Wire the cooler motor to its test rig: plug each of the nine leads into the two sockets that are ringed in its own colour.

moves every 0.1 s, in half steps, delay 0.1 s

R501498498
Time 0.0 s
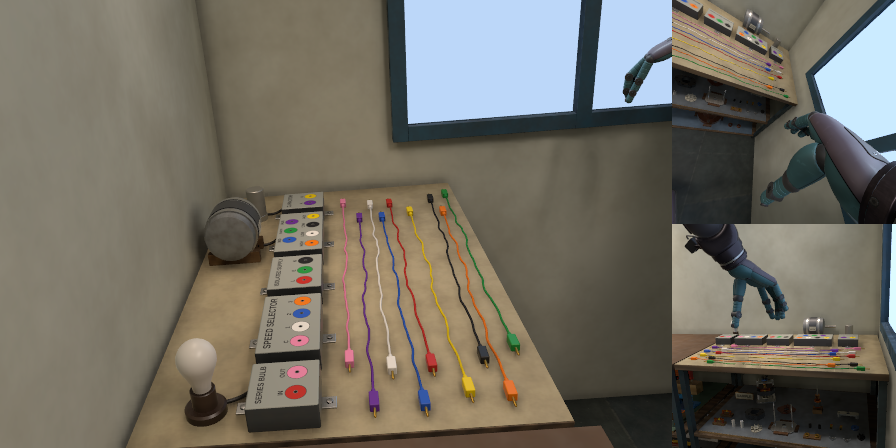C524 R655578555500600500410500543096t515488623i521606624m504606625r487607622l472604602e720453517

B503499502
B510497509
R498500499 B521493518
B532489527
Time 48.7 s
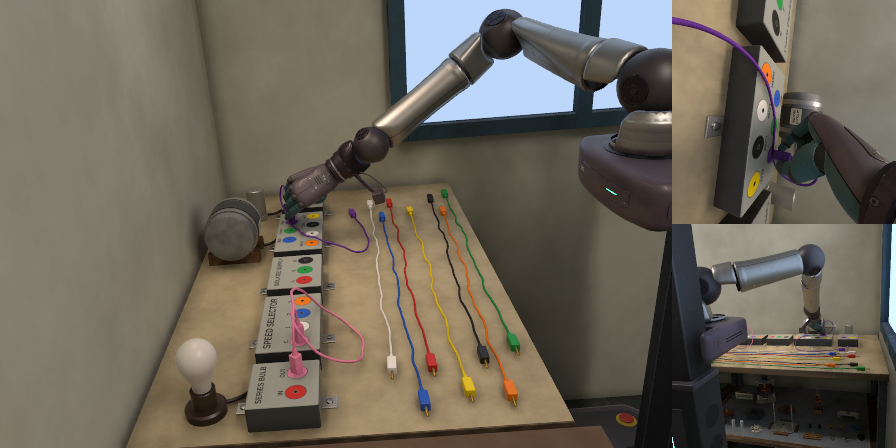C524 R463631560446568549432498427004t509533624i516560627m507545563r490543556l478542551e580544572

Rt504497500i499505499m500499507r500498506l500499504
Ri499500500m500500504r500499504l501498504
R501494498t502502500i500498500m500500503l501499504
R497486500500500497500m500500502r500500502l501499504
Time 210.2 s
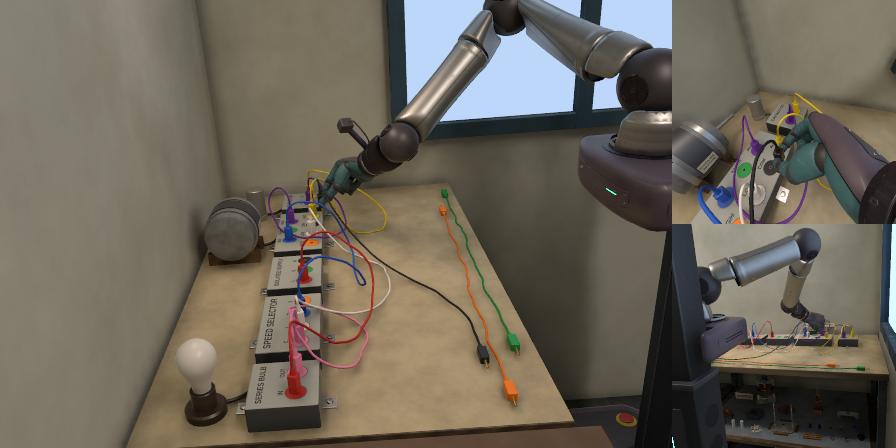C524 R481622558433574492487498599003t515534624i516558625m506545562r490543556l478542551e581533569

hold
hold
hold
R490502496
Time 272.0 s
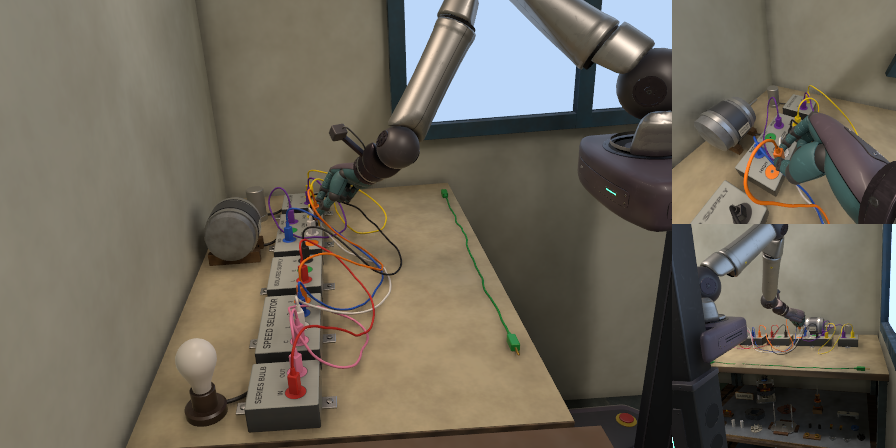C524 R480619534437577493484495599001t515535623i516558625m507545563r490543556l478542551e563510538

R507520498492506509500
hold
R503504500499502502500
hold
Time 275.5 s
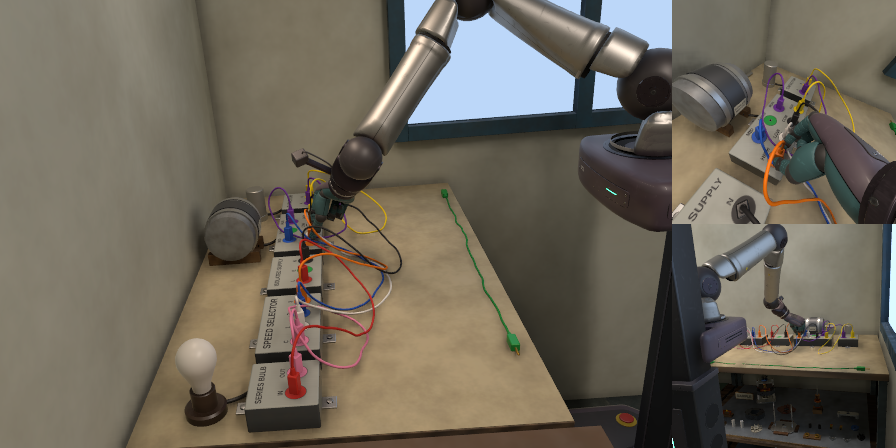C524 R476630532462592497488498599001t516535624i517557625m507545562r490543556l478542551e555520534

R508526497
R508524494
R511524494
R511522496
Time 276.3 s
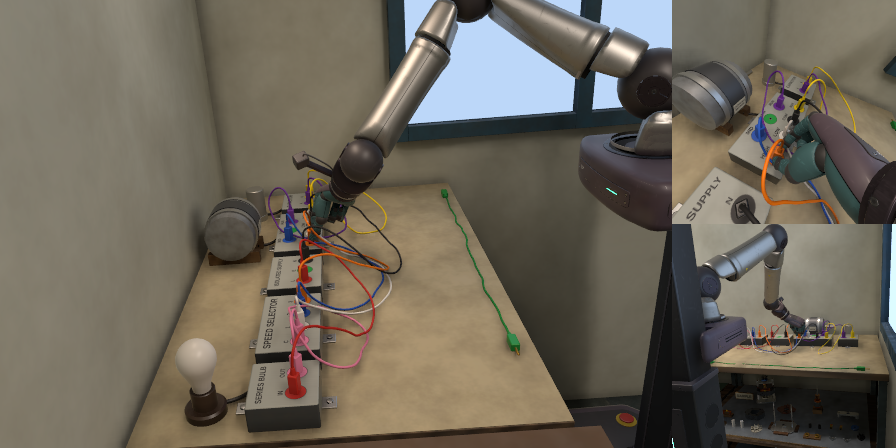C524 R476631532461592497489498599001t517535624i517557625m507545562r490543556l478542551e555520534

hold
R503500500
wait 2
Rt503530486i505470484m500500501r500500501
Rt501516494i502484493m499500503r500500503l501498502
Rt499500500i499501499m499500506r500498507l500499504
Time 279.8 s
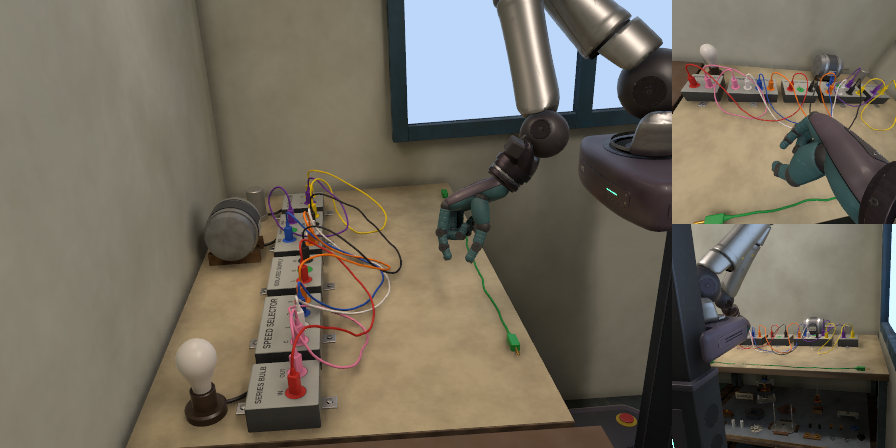C524 R543619473484590459407501538011t515529624i515566626m507544574r490540566l478539559e570501534

R574560424496450502500
R558560439496454502500
R542554457497458503500
R528540474497468503500
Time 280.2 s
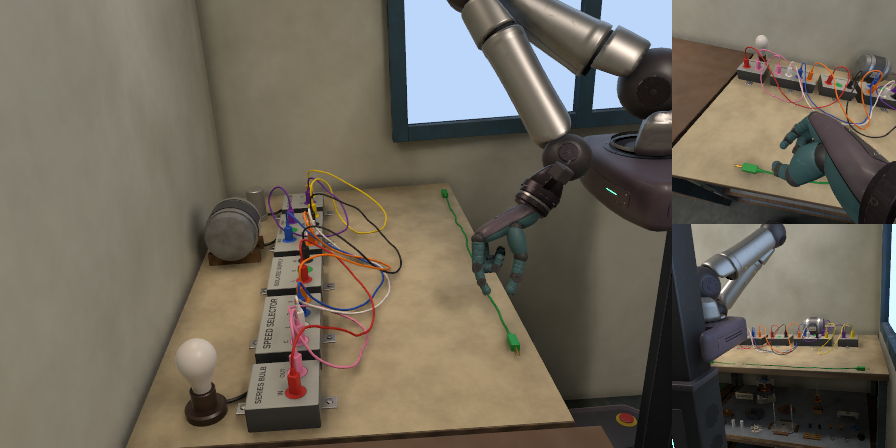C524 R555628459496589454401501510011t515529624i515566626m507544574r490540566l478539559e555519533

R516526488499480502500
hold
R504506498500496500500
hold
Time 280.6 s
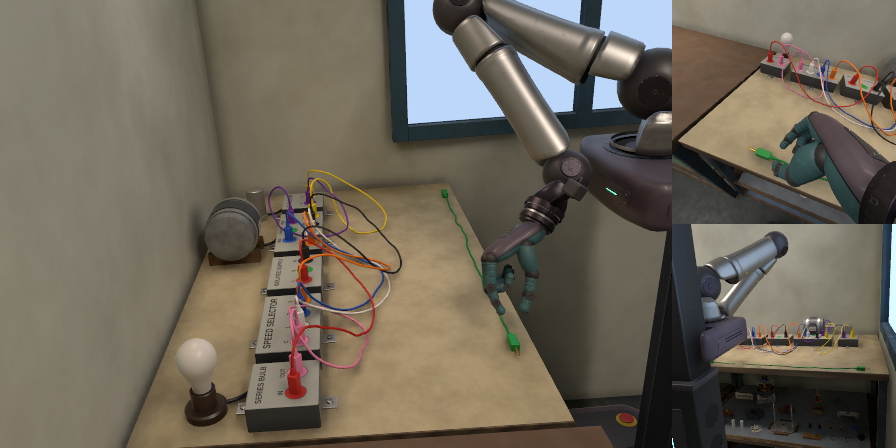C524 R559634456501588453400500497011t515529624i515566626m507544574r490540566l478539559e551526533

hold
R502498501
hold
R500498500497500500500
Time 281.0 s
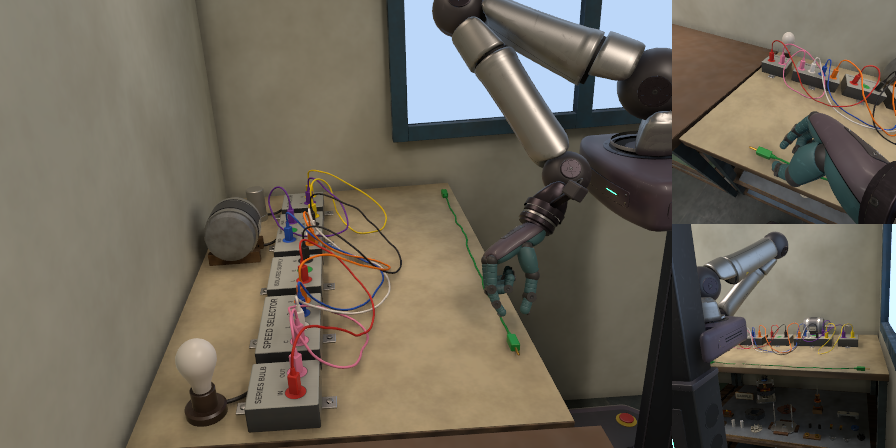C524 R559634456502588453400500495011t515529624i515566626m507544574r490540566l478539559e551526533

R498504493494500500500
R496510483487500499500
R492524472477502499500
R490536465466504500500
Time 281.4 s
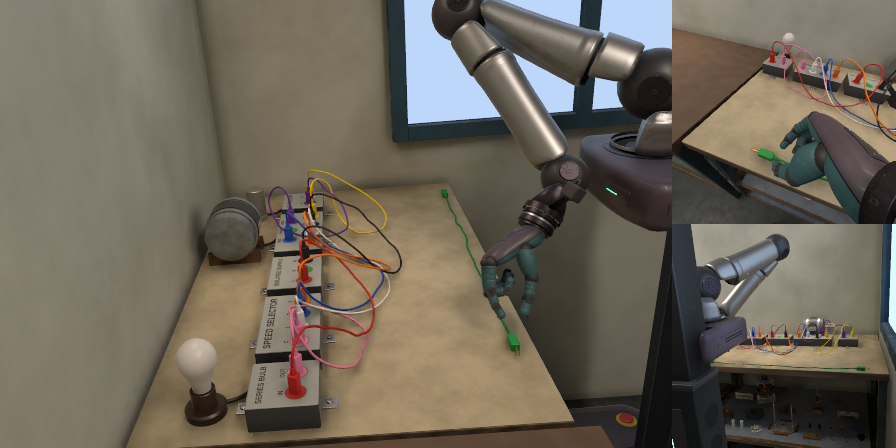C524 R559635455502587451400500495011t515529624i515566626m507544574r490540566l478539559e551528534

R492544472462504498500
R496544480464504498500
R499534492474502499500
R503522497
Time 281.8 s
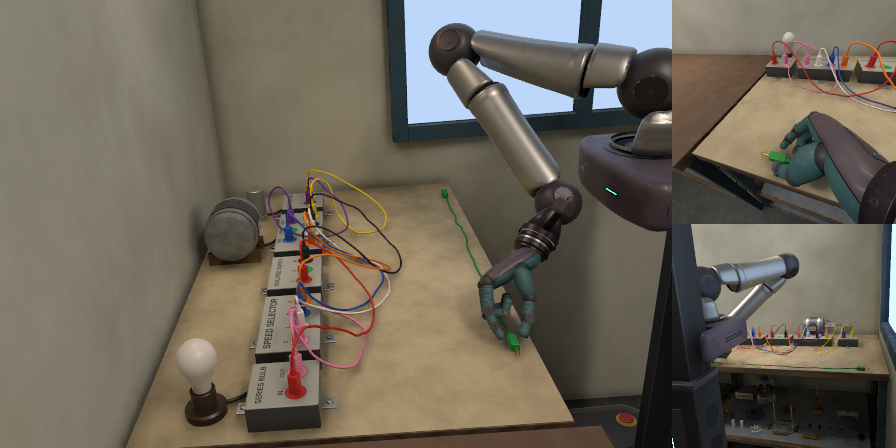C524 R557641449502575434400500498011t515529624i515566626m507544574r490540566l478539559e551546543

R503510500493500502500
hold
hold
Ri500499499
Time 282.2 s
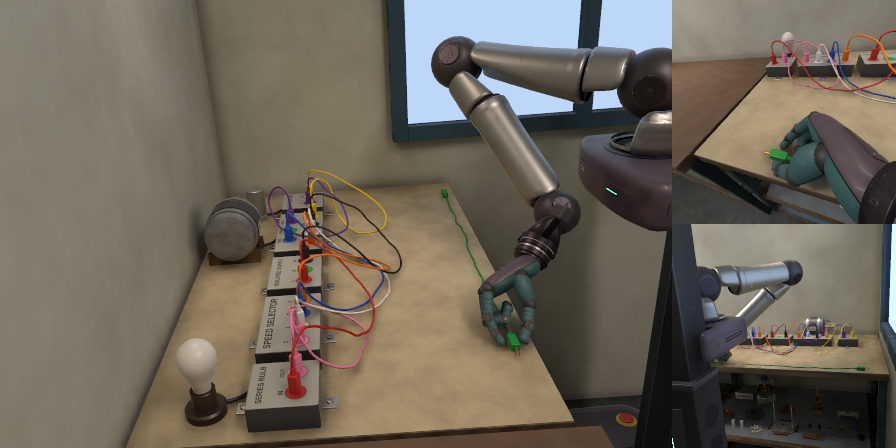C524 R557643449502572430400500498011t515529624i515566626m507544574r490540566l478539559e552552547

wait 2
R500500500t500504500i501496500
hold
Rt500505500
Rt500505500i500496500
Rt499505500
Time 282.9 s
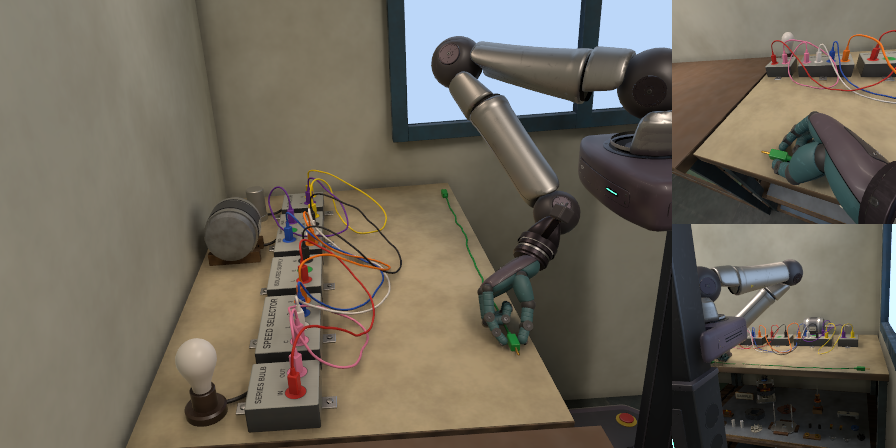C524 R557643449502572430400500498006t516532625i516561625m507544574r490540566l478539559e552552547

Rt499505500i500496501
Rt500507498i501495499
Rt501518493i503485493m500499498r500500498l501500498
Rt502527488i505475487m500500497r500500497
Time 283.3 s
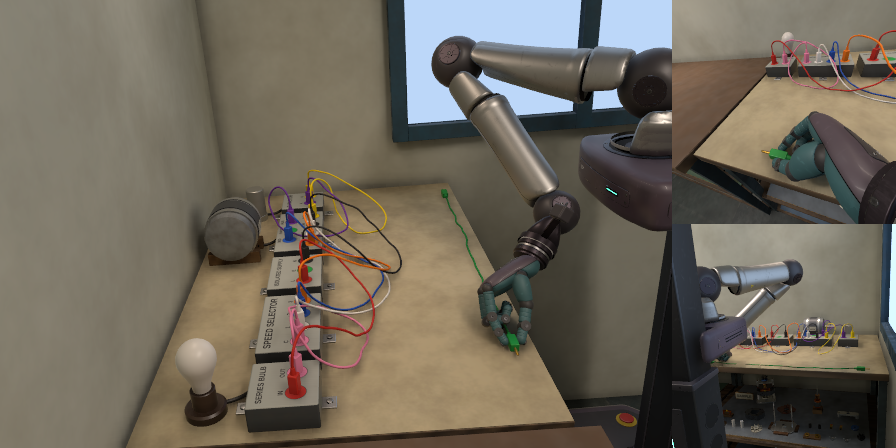C524 R557643449502572430400500498003t516534625i516559626m507544574r490540566l478539559e552552547

Rt501521491i503480491l501500497
R502492501t500512496i501488496m500500497r500500497
R500482503i502488496m500500497r500500497l500500498
R491464513504500498500t501512496m500500497l500500498
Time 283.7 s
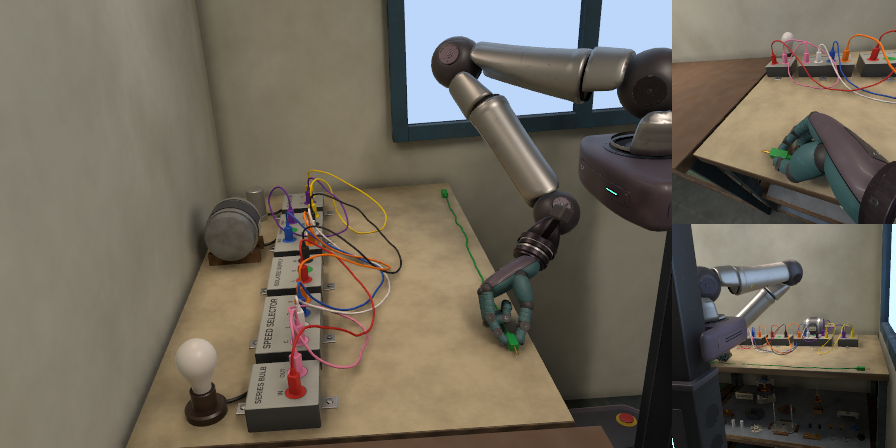C524 R557643449502572430400500498001t515536624i516559625m507544571r490540563l479540557e552552547

R476442527511500499500m500500497r500500497l500500498e524394503
R458424546521502500500
R442416564528502501500m500500497r500501497l500501498
R430416574534500500500
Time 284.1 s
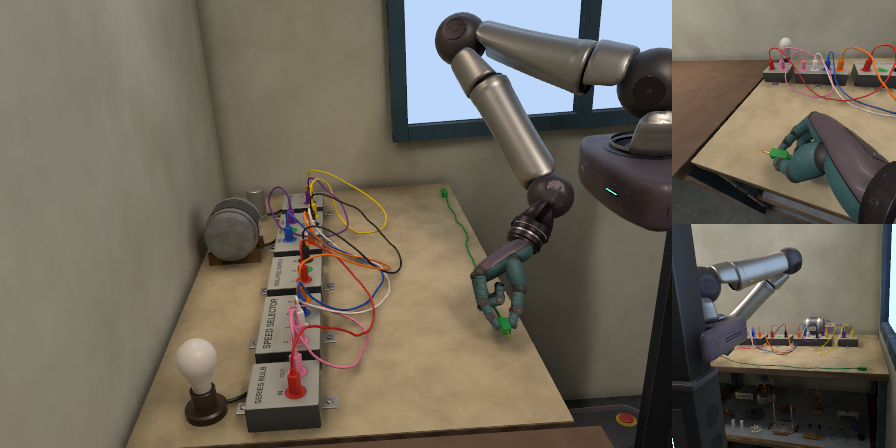C524 R553636452502575434400500498001t515535624i516559625m507544567r490540560l479540554e555538547

R422420583538500499500
R415424588540500500500m500500497r500501498l500501498
R413430591540502500500
R412434593540502500500
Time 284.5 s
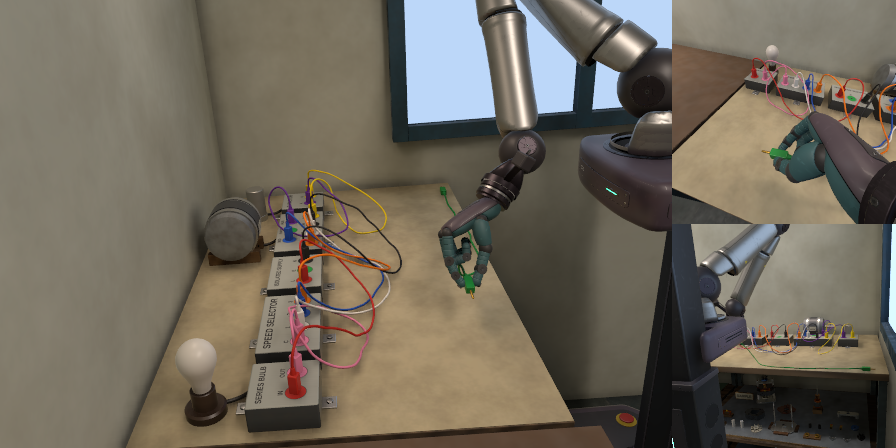C524 R541623466501587451400501498001t515535624i516559625m507544565r490541558l479541552e570504539

R410438594541502499500m500501499r499501499
R410440594541500499500
R407444594540500500500
R406448596540500500500t502513496i503486495r500501500
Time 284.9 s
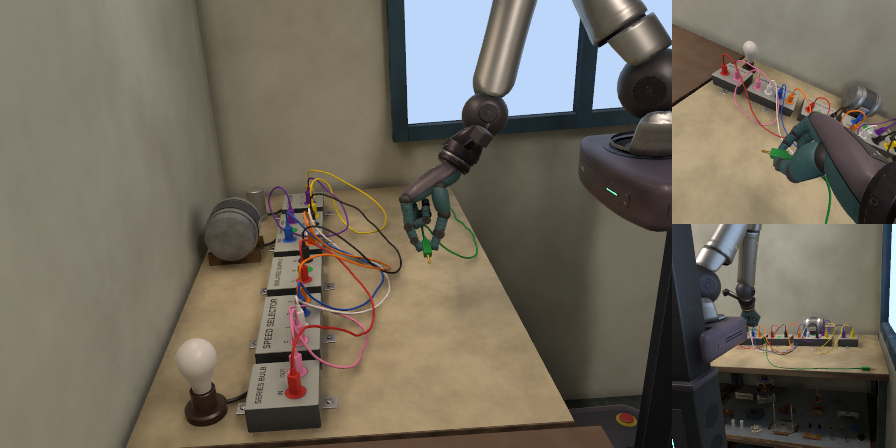C524 R526614482502596472400501499002t515535624i516559625m507545562r490542556l478541551e583487525

R408452597540502500500
R408454597541502501500t502516494i503483493
R406456599541502501500t502519493i502481492
R405460597541500501500t503522491i503478490
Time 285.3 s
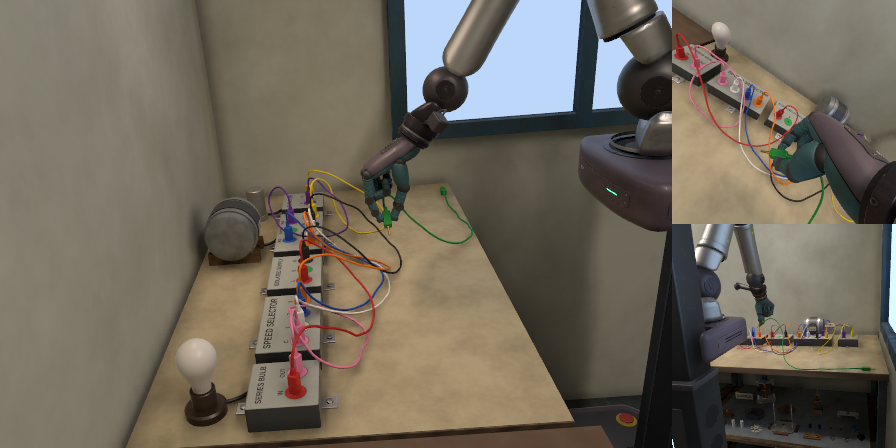C524 R510607498502600493400502500002t516535624i517559625m507545562r490543556l478541551e586481511

R403466599541500501500t503525490i504476489
R405472600543500500500t503527488i505474487
R404478602543502500500
R402486603543502500500
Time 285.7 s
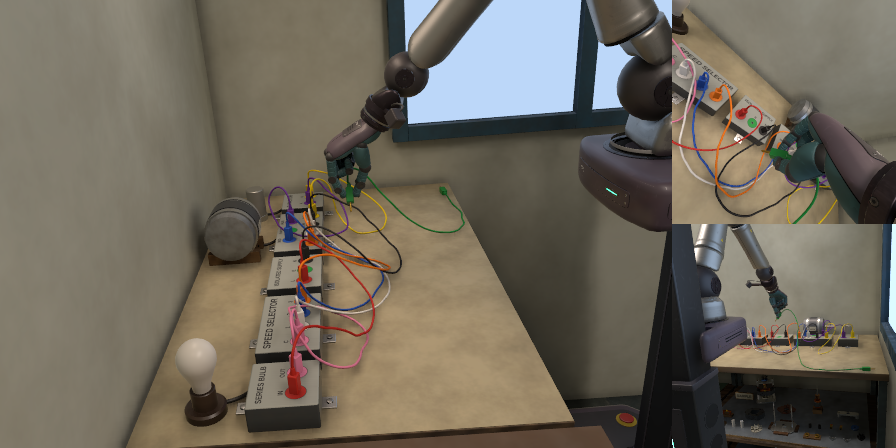C524 R494601514501599516400501500001t516536624i517559625m507545562r490543556l478541551e580484498

R401494602541502501500
R404510602540500500500
R405526600540500500500
R413550591541500499500
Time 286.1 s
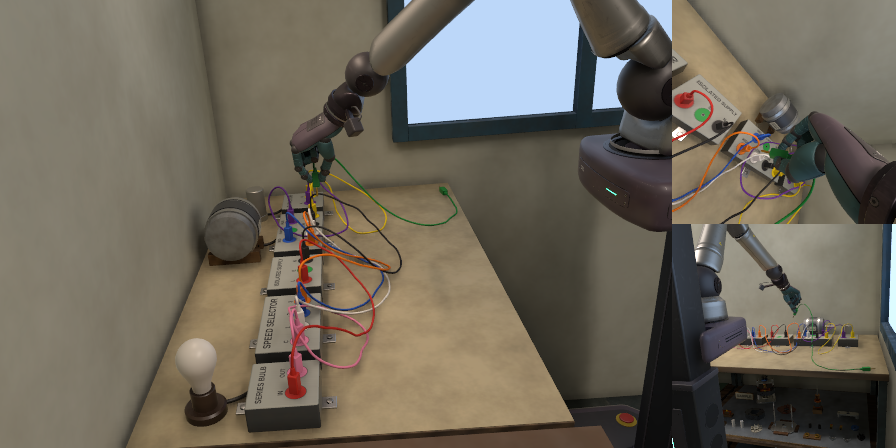C524 R480599529501594535400501501001t516536624i517559625m507545562r490543556l478541551e568493489

R425576578543500500500
R443596556541500501500
R464604535540500500500
R481594518536500502500
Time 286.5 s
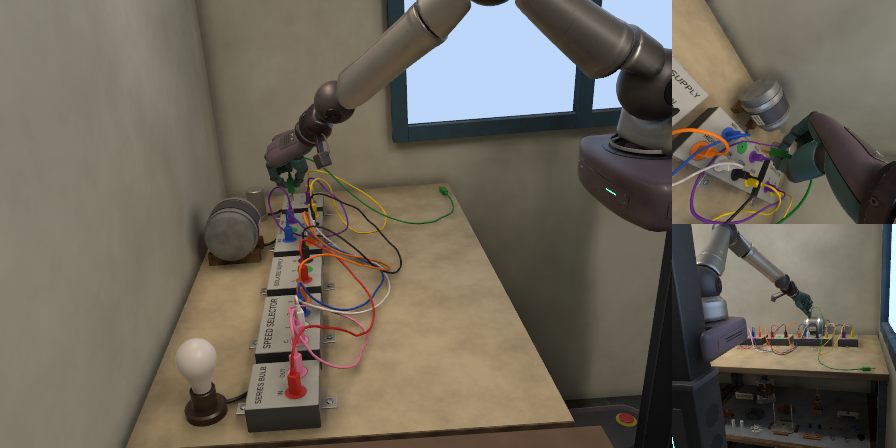C524 R464609545502582557400501502001t516536624i517559625m507545562r490543556l478541551e552512481

R495574506528500501500
R500550503520500501500
R502528501t503519493i503480492r500501499
R503516503t502511497i501488496l500501499
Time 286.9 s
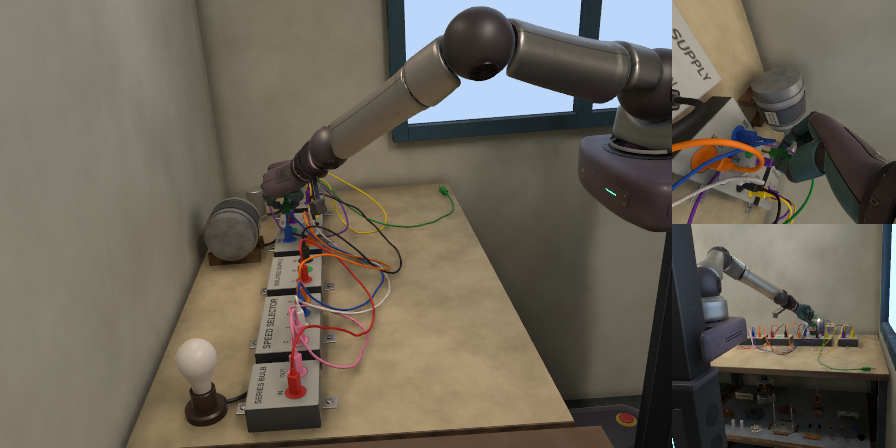C524 R461621547502571570400501502001t516536624i517559625m507545562r490543556l478541551e547534467

hold
R503504503502500501500t501511496
Rt501512496
hold
